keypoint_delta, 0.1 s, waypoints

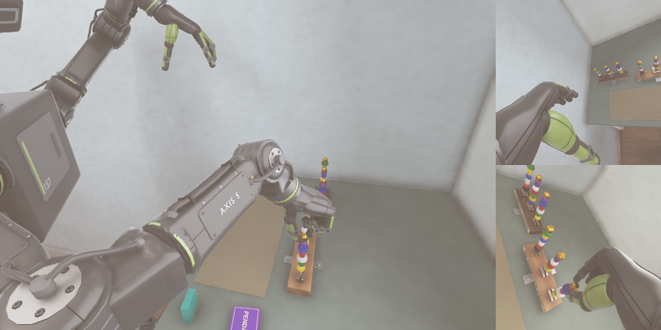R 99 397 447, 0 100 0, 92 0 40, 7, tips 16 31 125, 15 62 126, 7 45 77, -10 41 68, -21 40 61. L -153 105 758, 0 100 0, -97 0 -24, 96, tips 15 12 123, 21 -106 124, 4 -106 125, -13 -107 122, -28 -104 102. Base. Camera 544, -2 47 88, 100 4 0

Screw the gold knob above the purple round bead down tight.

R500500499496501498504501502t490500500i508500500m500500499r500500500l500500499 L500500500 B500500500
